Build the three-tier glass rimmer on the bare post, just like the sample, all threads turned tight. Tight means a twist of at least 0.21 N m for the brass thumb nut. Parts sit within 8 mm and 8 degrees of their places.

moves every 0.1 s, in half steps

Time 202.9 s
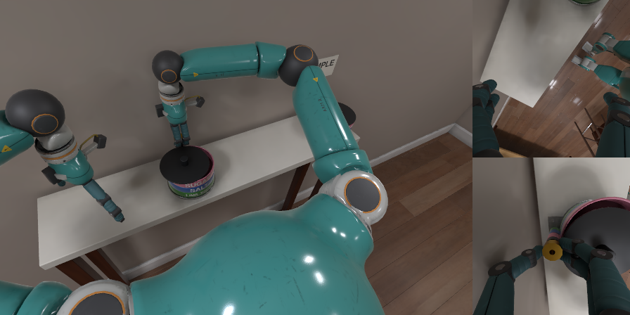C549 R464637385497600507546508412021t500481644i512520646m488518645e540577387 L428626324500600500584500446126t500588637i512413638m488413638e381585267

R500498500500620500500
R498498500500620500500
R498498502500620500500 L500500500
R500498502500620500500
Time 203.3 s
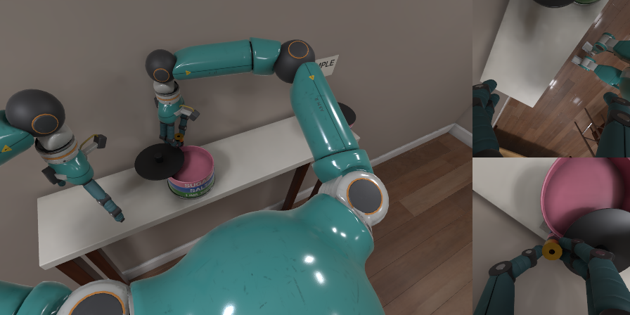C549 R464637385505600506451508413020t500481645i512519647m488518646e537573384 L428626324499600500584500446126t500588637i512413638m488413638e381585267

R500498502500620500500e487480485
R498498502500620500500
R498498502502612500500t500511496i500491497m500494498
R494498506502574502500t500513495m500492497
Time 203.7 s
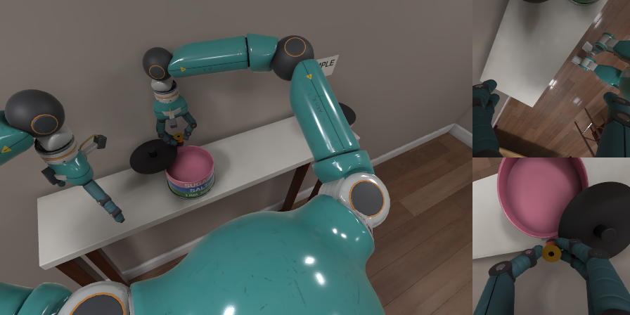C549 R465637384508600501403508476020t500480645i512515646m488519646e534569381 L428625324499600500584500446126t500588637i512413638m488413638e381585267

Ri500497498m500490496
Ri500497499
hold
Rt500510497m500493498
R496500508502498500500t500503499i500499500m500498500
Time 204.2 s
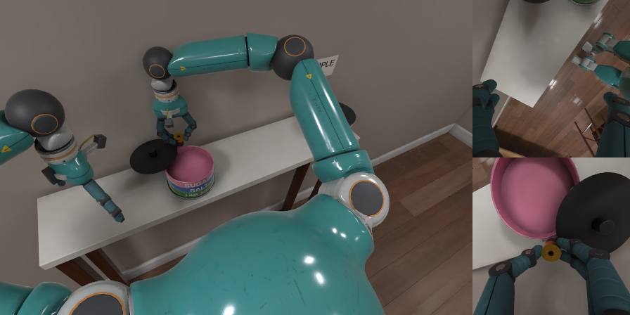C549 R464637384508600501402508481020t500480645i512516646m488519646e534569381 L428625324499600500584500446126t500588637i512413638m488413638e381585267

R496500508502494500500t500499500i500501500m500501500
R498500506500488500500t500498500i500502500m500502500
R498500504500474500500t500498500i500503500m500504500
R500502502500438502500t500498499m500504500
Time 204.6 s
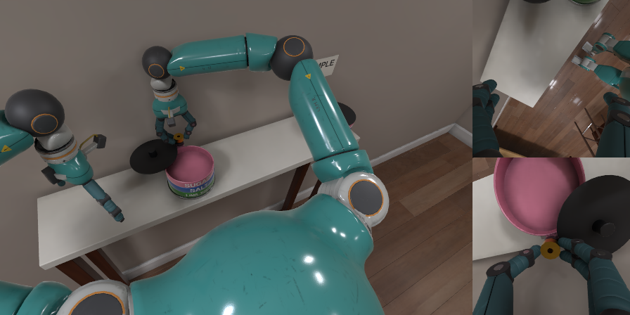C549 R464637385508600502404508472026t500476646i512519646m488520646e534569381 L428626324500600500584500446126t500588637i512413638m488413638e381585267

R500502500500402502500i500502499
R500500498500384500500
R500500498502380500500t500501500
R502500498502380500500t500501500
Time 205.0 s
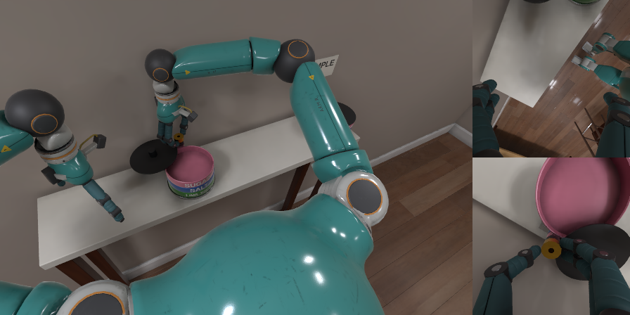C549 R464637385503600507462508408029t500476645i512521645m488523646e536572384 L428626324500600500584500446126t500588637i512413638m488413638e381585267

R502502498500382500500i500499500e519510511
R502500498500382500500
R500500498500380500500
R500500498500380500500
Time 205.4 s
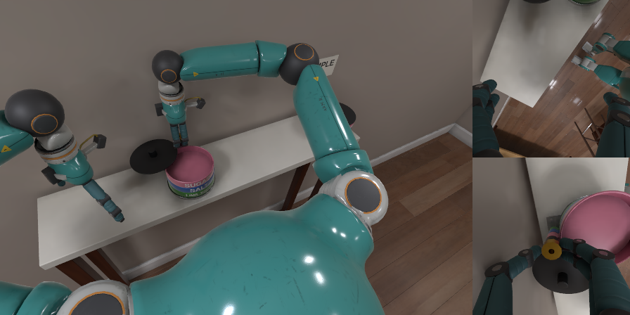C549 R464637384497600507538508408029t500476645i512521645m488523646e540576386 L428626324500600500584500446126t500588637i512413638m488413638e381585267

R500500500502380500500i500501500
R500500500502380500500
R500500500500388500500
R500500498500428500500
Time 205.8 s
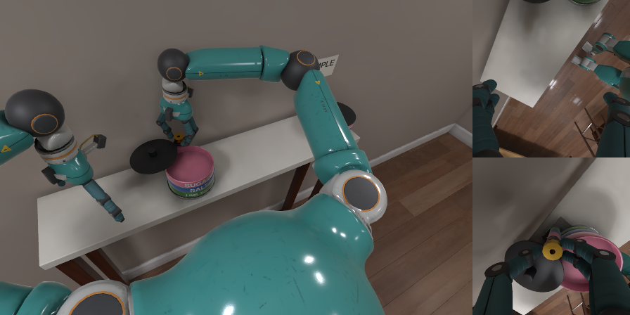C549 R464637384493600503595508469029t500476645i512522645m488523646e543581389 L428626324500600500584500446126t500588637i512413638m488413638e381585267

R500500500500474500500
hold
hold
R498500498500504500500t500502501i500498501m500497501e498490496
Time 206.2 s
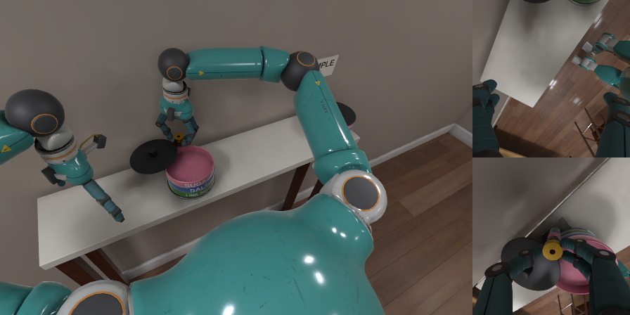C549 R464637384492600502598508480029t500476645i512522645m488523646e543582390 L428626324500600500584500446126t500588637i512413638m488413638e381585267

R498500498500506500500t500510501i500490501m500489501
R500500500500512500500t500508501i500502501m500492501
R500500500500524500500t500500499i500499499m500500499
R498502502500560500500t500504497i500495498m500498497
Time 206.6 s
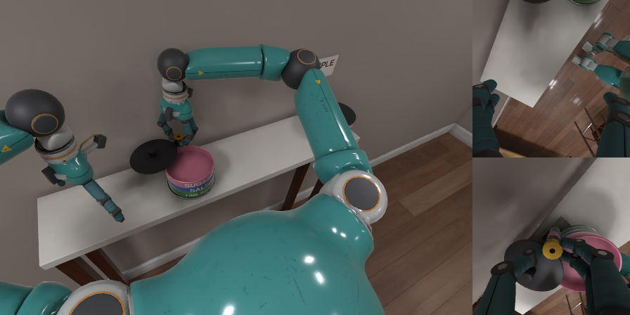C549 R464637384493600503593508465023t500480646i512522646m488519647e543580389 L428626324500600500584500446126t500588637i512413638m488413638e381585267

R498502502500596500500t500505496i500493497m500497496
R500500502500616500500i500495498m500496498
R500500502500620500500t500508497i500492498m500493498
R500498502500620500500e483476485
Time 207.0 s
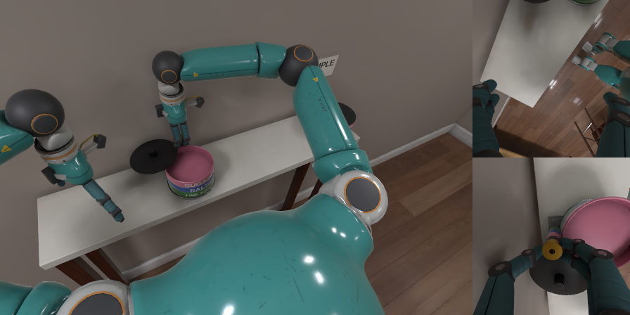C549 R464637384497600507537508407021t500481644i512520646m488518645e540577387 L428626324500600500584500446126t500588637i512413638m488413638e381585267

R500498502500620500500m500494499
R500498502500622500500
R500498502500620500500
R500500502500620500500
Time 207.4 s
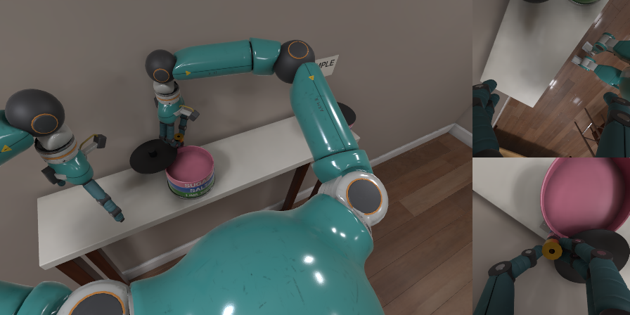C549 R464637385504600507461508408021t500481644i512520646m488518646e537573384 L428626324500600500584500446126t500588637i512413638m488413638e381585267

R500500502500620500500e487482487
R500498502500620500500
R498498502500612502500t500510497
R494500508502572502500t500512496m500492497
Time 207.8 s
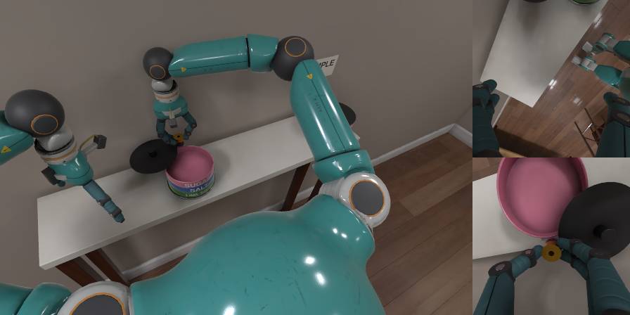C549 R465637384508600501403508476020t500480645i512516645m488519646e534570382 L428625324499600500584500446126t500588637i512413638m488413638e381585267

R496502508502528500500t500513495m500489496
Rt500514495i500495499m500490497
Rm500492498
R496500506t500510497i500496499m500494499
R496500506500496502500t500503499i500499499m500498499
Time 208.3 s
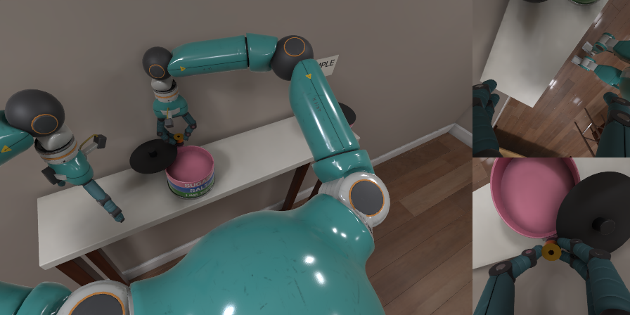C549 R465637384508600501402508482020t500480645i512517646m488517646e534569381 L428625324499600500584500446126t500588637i512413638m488413638e381585267

R496500506500492502500t500499500i500501500m500501500
R498502506500488500500t500498500i500502500m500502500
R498502504500476500500t500497500i500503500m500504500
R498502500500438500500
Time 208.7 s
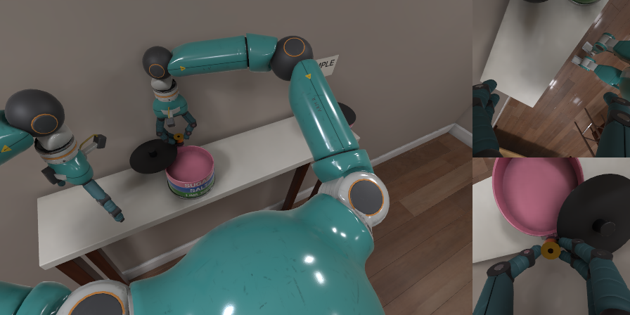C549 R464637385508600502404508472026t500477645i512520646m488519646e534570382 L428626324500600500584500446126t500588637i512413638m488413638e381585267

R500500498500402500500i500502500
R500500498500384500500i500502500m500502500
R500500498500380502500i500502501m500502501e514508509
R502502498500380500500m500502500
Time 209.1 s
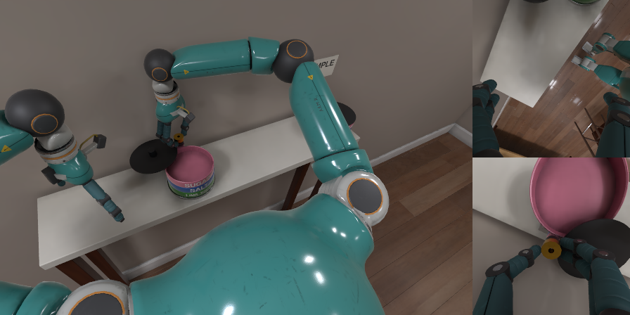C549 R464637385504600506453507412029t500476645i512522646m488522646e536572384 L428626324500600500584500446126t500588637i512413638m488413638e381585267

R502500498502380500500t500499500i500501500
R500500498500380500500i500501500m500501500
R500500498500382500500
R500500498500380500500i500501500
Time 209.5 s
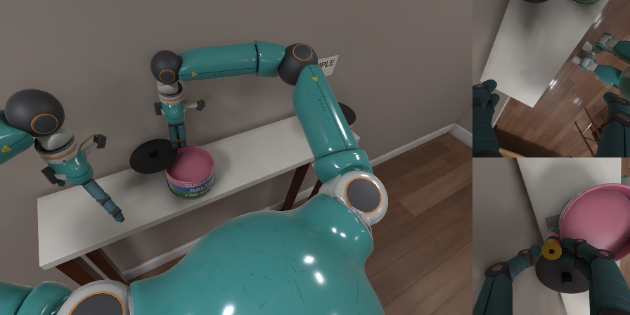C549 R464637384497600507537508408031t500475645i512523646m488524646e540576387 L428625324500600500584500446126t500588637i512413638m488413638e381585267

R500500498500380500500m500501500e515518511
R500500500500382500500
R500500498500388500500i500501500
R500502500500428500500
